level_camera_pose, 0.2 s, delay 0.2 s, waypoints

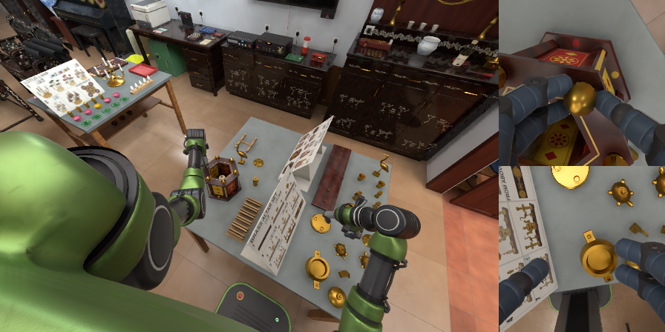R 315 674 244, 10 99 14, 84 -1 -55, 53, tips 0 -36 145, 12 35 146, -12 34 146. L -241 837 642, 7 98 -19, -30 20 93, 17, tips 0 18 146, 12 -16 147, -12 -16 147. Base. Head 28 53. Camera 1820, 0 80 60, 100 0 0
R579668311510599514584499445053t500500500i500500500m500500500 L440709410507598481470520593017t500500500i500500500m500500500 B500500500 E500500

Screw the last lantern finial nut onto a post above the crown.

R579668311510599514584500445053 L439709410518598488420522557028t500506500i500494500m500495500
